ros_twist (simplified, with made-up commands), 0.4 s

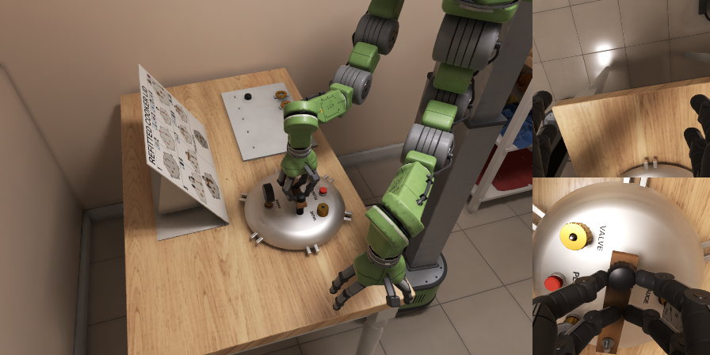R 435 193 889, 0 0 -100, 95 31 0, 22, tips 18 -18 147, 18 20 147, -18 8 143, -18 -8 143. L 356 552 938, 0 -1 -100, 100 -8 0, 126, tips 18 74 147, 18 -74 147, -18 -74 147, -18 74 147. Base. Camera 613 937 1730, -8 -69 -72, -99 15 -3

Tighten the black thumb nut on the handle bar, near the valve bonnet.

right_twist: {linear: {x: -0.006, y: -0.002, z: -0.002}, angular: {x: 0.00, y: 0.00, z: -0.29}}
right_gripper: {position: 0.007}
right_thumb: {thumb_x: 0.000, thumb_y: -0.005, thumb_z: 0.001}
right_index: {index_x: 0.000, index_y: 0.003, index_z: 0.000}
right_middle: {middle_x: 0.000, middle_y: 0.000, middle_z: 0.000}
right_ring: {ring_x: 0.000, ring_y: -0.003, ring_z: 0.000}
left_twist: {linear: {x: 0.000, y: 0.000, z: 0.000}, angular: {x: 0.00, y: 0.00, z: 0.00}}
left_gripper: {position: 0.126}
left_thumb: {thumb_x: 0.000, thumb_y: 0.000, thumb_z: 0.000}
left_index: {index_x: 0.000, index_y: 0.000, index_z: 0.000}
left_middle: {middle_x: 0.000, middle_y: 0.000, middle_z: 0.000}
left_ring: {ring_x: 0.000, ring_y: 0.000, ring_z: 0.000}
cmd_vel: {linear: {x: 0.000, y: 0.000}, angular: {z: 0.000}}
